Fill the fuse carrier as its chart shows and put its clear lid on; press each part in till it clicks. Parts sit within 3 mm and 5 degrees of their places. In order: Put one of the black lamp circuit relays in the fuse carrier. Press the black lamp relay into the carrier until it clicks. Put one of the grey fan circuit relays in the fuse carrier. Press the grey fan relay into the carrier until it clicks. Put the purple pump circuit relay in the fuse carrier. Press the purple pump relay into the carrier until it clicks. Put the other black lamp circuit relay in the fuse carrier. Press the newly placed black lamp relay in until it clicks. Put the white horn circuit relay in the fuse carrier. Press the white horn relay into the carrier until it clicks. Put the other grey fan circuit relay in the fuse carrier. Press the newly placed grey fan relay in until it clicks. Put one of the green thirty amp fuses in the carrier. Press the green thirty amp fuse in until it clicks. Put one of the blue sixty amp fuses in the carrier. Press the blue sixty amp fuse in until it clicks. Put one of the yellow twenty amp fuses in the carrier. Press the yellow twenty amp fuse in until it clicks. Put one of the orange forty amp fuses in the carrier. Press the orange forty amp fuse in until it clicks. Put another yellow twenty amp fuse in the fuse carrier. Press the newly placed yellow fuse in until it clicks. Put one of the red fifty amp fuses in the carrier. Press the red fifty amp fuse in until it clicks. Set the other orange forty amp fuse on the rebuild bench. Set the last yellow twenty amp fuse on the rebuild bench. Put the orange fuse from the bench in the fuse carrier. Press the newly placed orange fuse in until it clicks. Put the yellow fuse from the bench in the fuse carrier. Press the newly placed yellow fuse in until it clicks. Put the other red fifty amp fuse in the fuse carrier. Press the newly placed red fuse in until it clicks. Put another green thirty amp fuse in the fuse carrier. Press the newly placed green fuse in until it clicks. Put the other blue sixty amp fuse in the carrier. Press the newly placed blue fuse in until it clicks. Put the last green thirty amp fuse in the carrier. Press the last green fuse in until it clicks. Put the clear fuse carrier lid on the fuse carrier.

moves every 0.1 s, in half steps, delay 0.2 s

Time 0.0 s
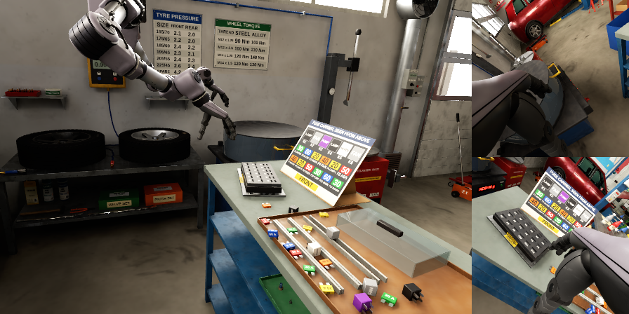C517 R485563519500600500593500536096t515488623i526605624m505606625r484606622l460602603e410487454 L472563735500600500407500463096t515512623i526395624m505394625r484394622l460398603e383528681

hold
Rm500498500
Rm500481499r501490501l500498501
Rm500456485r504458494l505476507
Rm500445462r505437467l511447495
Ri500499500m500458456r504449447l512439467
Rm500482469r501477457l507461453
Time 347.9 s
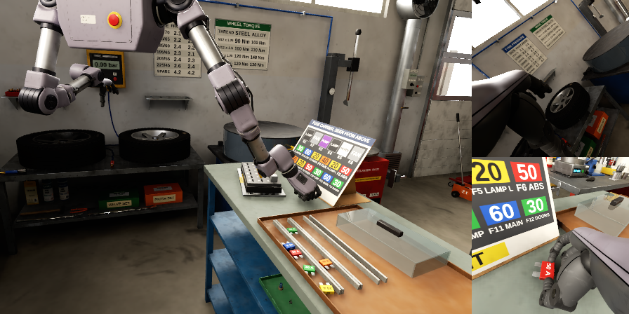C517 R578622526520590540584506446014t515526608i523565609m505544567r488541559l473538554e500523487 L341548629499588548477546414096t515512623i526395624m505394625r484394622l460398603e333537507

Rm500500501r500500501
R498500502
hold
R500498500498498500500t501503499i500496498
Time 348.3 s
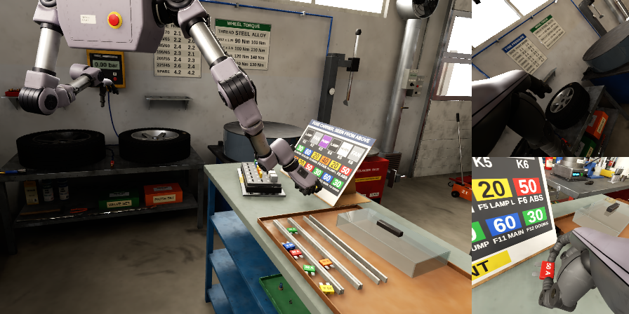C517 R578617526520590540584506446014t516526608i523565609m505544566r488541559l473539553e502518482 L341548629499588548477546414096t515512623i526395624m505394625r484394622l460398603e333537507

R494492501493492497500t501506498i500493497
R490486501486484490500t501508497i499491496m500501498r500501499l500500499
R486482502480478487500r500501498l500501498
R482480503480474485500t501509497i499491496m500501498
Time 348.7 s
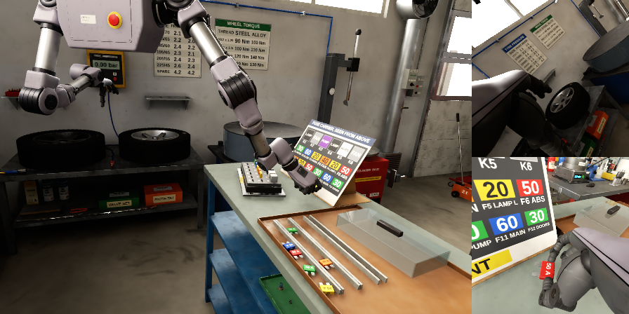C517 R577616526519591538586503449014t516526608i523565609m505544566r488541559l472539554e502518481 L341548629499588548477546414096t515512623i526395624m505394625r484394622l460398603e333537507

R482478505479472483500m500500498r500501498
R480478503477472483500t501510497i499490496l500500499
R480478505477474483500t501512496i499488495m500500499
R479476505479474483500t501511496i499489495r500500499
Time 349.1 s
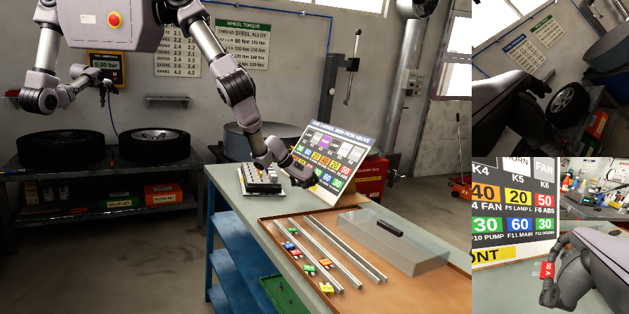C517 R574611527524593527593486466014t516526608i523565609m505545564r488543557l472540552e502515477 L341548628499588548477546414096t515512623i526395624m505394625r484394622l460398603e333537507

R479478505479474481500t502512496i499488494
R478478503479474481500t503514495i499486493
R477478505479472481500t503516494i499484492
R476478503479474483500t503518493i499483491
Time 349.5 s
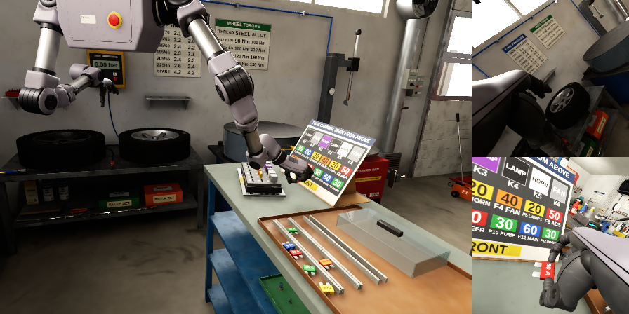C517 R570607527532593518595470487014t515526608i522565609m505545563r488543556l472540551e500514473 L341548628499588548477546414096t515512623i526395624m505394625r484394622l460398603e333537507

R474480504479474481500t503520491i499481489
R471480506481474481500t503518493i499483491m500500499
R471480506481474481500t502515494i499485492
R471480506479472481500t503517493i499484491
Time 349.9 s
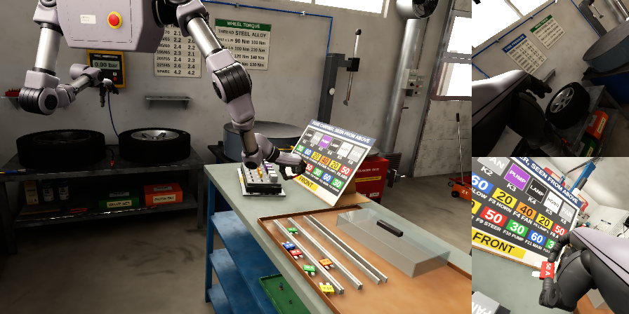C517 R565602528542590510590457510014t515526608i522564610m505545563r488543556l472540551e499512470 L341548629499588548477546414096t515512623i526395624m505394625r484394622l460398603e333537507

R471482506479472481500t503519492i499482490
R469484507481474481500t503520491i499481489
R467484509481474481500
R467486509479474481500
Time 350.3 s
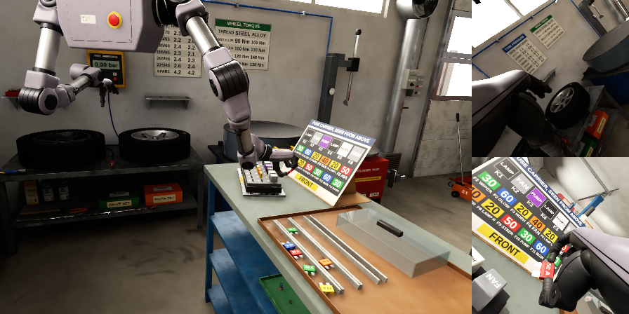C517 R560598529552585507579449533014t516526608i522564610m505545562r488543556l472540551e497510467 L341548629499588548477546414096t515512623i526395624m505394625r484394622l460398603e333537507

R467488509479474481500t503518493i499483491
R465490509481474481500t503519492i499482490
R465492509481474481500t502515495i499486493
R467492511481474479500t502515494i499485492
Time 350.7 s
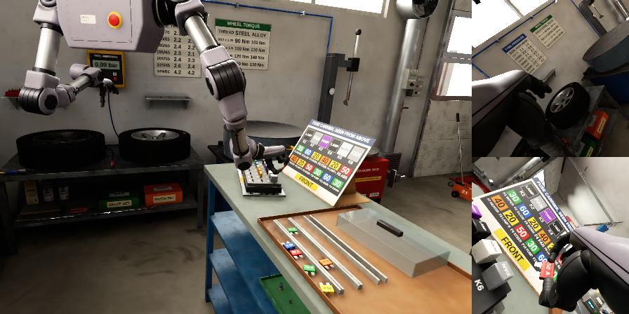C517 R553595531563578505564445554014t516526608i522564610m505545562r488543556l472540551e494510464 L341548629499588548477546414096t515512623i526395624m505394625r484394622l460398603e333537507

R467494511481476479500t502517493i499484491
R467498511481476479500t503519492i499482490
R468502513479476479500t502515495i499486493
R469504513479476479500t502515494i499485492
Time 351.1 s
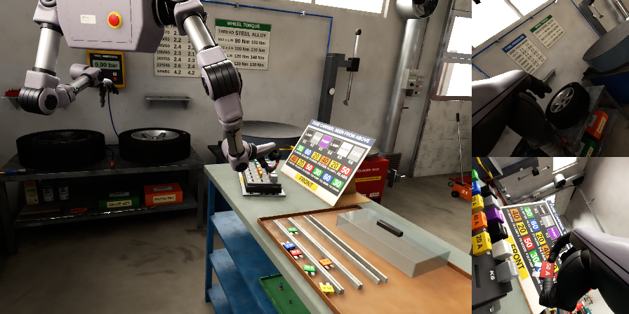C517 R546593533573568507544446571014t515526608i522564610m505545562r488543556l472540551e492510462 L341548629499588548477546414096t515512623i526395624m505394625r484394622l460398603e333537507

R469506513479476479500t502514495i499486493
R471510512479476479500t502511496i499489494
R474514514478476477500t502513495i499487493
R476516514480478477500t502509497i499491496
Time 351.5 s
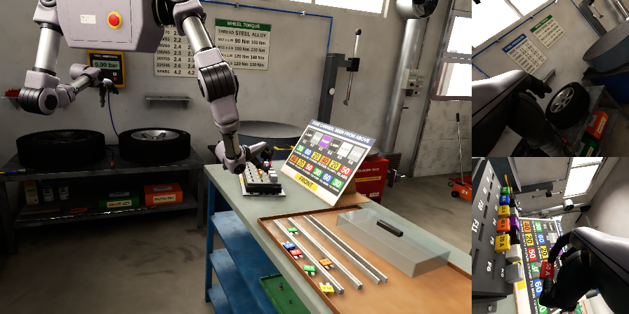C517 R540593535581557510523453585014t515526608i522564610m505545562r488543556l472540551e489512462 L341548628499588548477546414096t515512623i526395624m505394625r484394622l460398603e333537507

R479518511481480479500
R485520510481484483500t502511496i499489494
R493526505488490490500t502513495i499487493
R496532503t501509497i499491496
